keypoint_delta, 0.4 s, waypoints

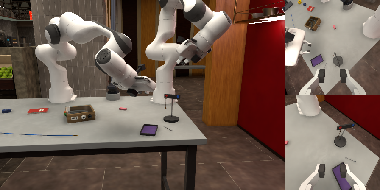R 1 229 1018, 54 63 56, 77 -10 -63, 30. L 193 98 1094, -64 72 28, 61 25 76, 30. Camera 1250, 0 24 97, 100 1 0

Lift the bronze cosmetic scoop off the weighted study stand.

R541587536552435511538444496 L499523473434442487466453468
